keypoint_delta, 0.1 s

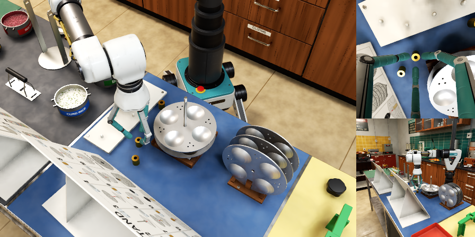R -111 831 592, 0 100 0, 100 0 10, 29, tips 0 -21 199, 18 10 199, -18 10 199. Base. Camera 879, 0 79 62, 100 0 0

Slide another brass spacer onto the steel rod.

R500524501505499499496499499t500500500i500500500m500500500 B500500500
